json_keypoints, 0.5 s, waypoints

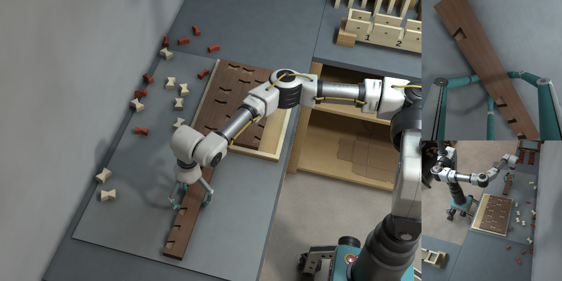R 673 130 820, 0 1 -100, -50 87 1, 64, tips 0 -35 198, 41 24 199, -29 13 198. Base. Camera 389 1012 2259, 15 -61 -78, -96 -27 2
{"arm": {"points": [673.5, 129.2, 940.1, 693.9, 93.6, 819.9, 652.4, 166.1, 820.3], "thumb": [0.0, -35.2, 198.4], "index": [41.0, 24.3, 199.0], "middle": [-28.9, 12.9, 198.1]}, "base": [0.0, 0.0, 0.000]}

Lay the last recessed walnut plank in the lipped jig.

{"arm": {"points": [673.6, 129.2, 950.1, 690.2, 100.7, 830.0, 656.8, 159.1, 830.3], "thumb": [0.0, -22.5, 196.5], "index": [21.2, 9.1, 196.2], "middle": [-15.9, 17.4, 196.2]}, "base": [0.2, 0.0, 0.000]}
